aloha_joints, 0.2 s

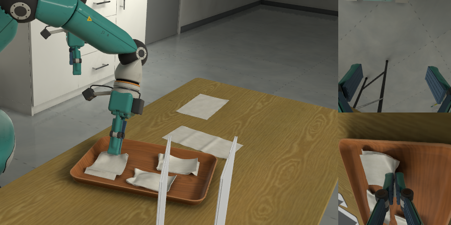R joints 2 31 94 -45 77 51, 460 -350 764, -24 -41 -88, 44 76 -47, 3. L joints -17 17 112 -22 59 30, 420 150 800, 0 0 -100, 0 100 0, 96. Torso joints 328. Camera 267 -1329 1280, 29 88 -38, 96 -28 7
[-0.292, 0.293, 1.955, -0.391, 1.033, 0.518, 1.00, 0.028, 0.536, 1.647, -0.786, 1.352, 0.884, 0.03, 0.328]

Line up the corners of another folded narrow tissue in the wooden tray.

[-0.292, 0.293, 1.956, -0.391, 1.033, 0.518, 1.00, 0.029, 0.535, 1.646, -0.786, 1.354, 0.881, 0.16, 0.328]
